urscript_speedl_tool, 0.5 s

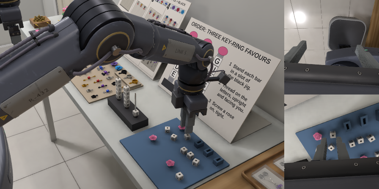R 124 563 683, -1 100 0, 29 1 -96, 20. L -340 385 802, 0 100 0, 42 0 -91, 110. Base. Camera 615, 0 56 83, 100 0 0

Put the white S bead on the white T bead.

speedl(in_tool([0.007, 0.005, 0.008, 0.00, 0.00, 0.02]), a=5) # right
rq_move(208) # right
speedl(in_tool([0.000, 0.000, 0.000, 0.00, 0.00, 0.00]), a=5) # left
rq_move(0) # left
set_base([0.000, 0.000, 0.000])
